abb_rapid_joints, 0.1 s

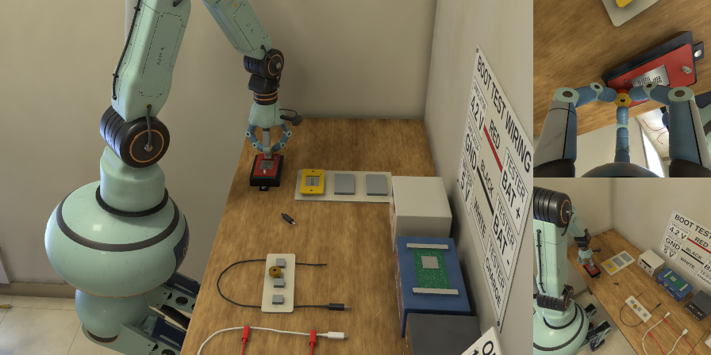R joints -39 6 134 -13 32 -159, 242 209 38, 1 1 -100, -88 -47 -1, 21, tips 0 -17 133, 17 9 134, -16 10 133. Torso joints 165. Camera 324 -1143 811, -6 85 -53, 100 4 -4
MoveAbsJ [-38.9,6.0,133.5,-13.3,31.9,-158.5], vmax, fine, tool0;
g_MoveTo 20.6;
Set_thumb [0.0,-16.8,133.4];
Set_index [17.2,9.2,133.6];
Set_middle [-15.7,9.8,133.4];
Set_torso [164.9];

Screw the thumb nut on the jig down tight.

MoveAbsJ [-38.8,6.2,133.4,-13.3,31.9,-137.3], vmax, fine, tool0;
g_MoveTo 4.6;
Set_thumb [0.0,-15.0,130.3];
Set_index [9.1,5.7,128.6];
Set_middle [-9.2,5.2,128.8];
